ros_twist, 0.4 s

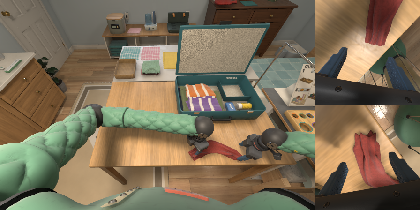R 382 -471 871, 9 18 -98, -90 44 0, 78. L 398 -206 911, 0 0 -100, -91 -41 0, 74. Base. Head 0 52. Camera 122 -29 1621, 62 1 -79, 0 -100 -2

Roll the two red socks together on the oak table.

right_twist: {linear: {x: -0.005, y: 0.002, z: 0.002}, angular: {x: -0.02, y: -0.01, z: 0.09}}
right_gripper: {position: 0.078}
left_twist: {linear: {x: -0.002, y: 0.006, z: 0.007}, angular: {x: 0.00, y: 0.00, z: 0.00}}
left_gripper: {position: 0.074}
cmd_vel: {linear: {x: 0.000, y: 0.000}, angular: {z: 0.000}}
head: {pan: 0.00, tilt: 0.00}
